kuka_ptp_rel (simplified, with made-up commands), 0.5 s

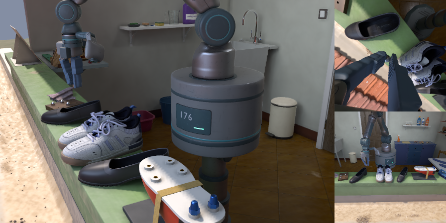R joints 48 29 114 -1 37 -53, 355 -370 180, -1 -1 -100, -10 99 0, 12. Torso joints 327. Base. Camera 1060 598 470, -74 -59 -33, -62 79 -1

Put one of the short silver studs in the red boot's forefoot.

PTP_REL {A1 -15.98, A2 -6.50, A3 9.43, A4 0.26, A5 -2.90, A6 -22.18}
GRIP(9.1)
